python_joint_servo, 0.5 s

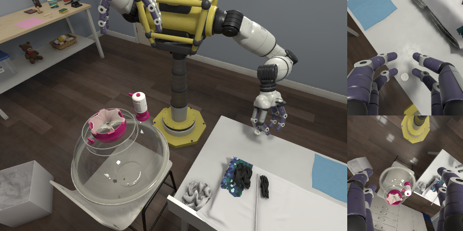R joints 141 9 -104 76 140 -99 -49, 571 0 1330, 0 0 -100, -39 92 0, 202, tips 29 -117 235, 29 116 235, -29 116 235, -29 -116 235. L joints -36 51 37 141 -141 96 -30, 408 730 759, 35 33 -88, 68 -74 0, 47, tips 29 36 235, 29 -37 234, -29 -37 234, -29 37 235. Torso joints 557. Camera 1269 477 1655, -62 -26 -74, -37 93 -2
right.servo_j([2.463, 0.164, -1.819, 1.322, 2.437, -1.729, -0.858])
right.gripper.move(0.202)
right.move_thumb(0.029, -0.117, 0.235)
right.move_index(0.029, 0.116, 0.235)
right.move_middle(-0.029, 0.116, 0.235)
right.move_ring(-0.029, -0.116, 0.235)
left.servo_j([-0.632, 0.885, 0.642, 2.468, -2.466, 1.681, -0.532])
left.gripper.move(0.047)
left.move_thumb(0.029, 0.036, 0.235)
left.move_index(0.029, -0.037, 0.234)
left.move_middle(-0.029, -0.037, 0.234)
left.move_ring(-0.029, 0.037, 0.235)
torso.move(0.557)

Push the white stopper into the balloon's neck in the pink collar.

right.servo_j([2.464, 0.164, -1.819, 1.323, 2.436, -1.729, -0.857])
left.servo_j([-0.692, 0.818, 0.565, 2.483, -2.580, 1.604, -0.521])
left.gripper.move(0.026)
left.move_thumb(0.029, 0.025, 0.234)
left.move_index(0.029, -0.026, 0.233)
left.move_middle(-0.029, -0.026, 0.233)
left.move_ring(-0.029, 0.024, 0.234)
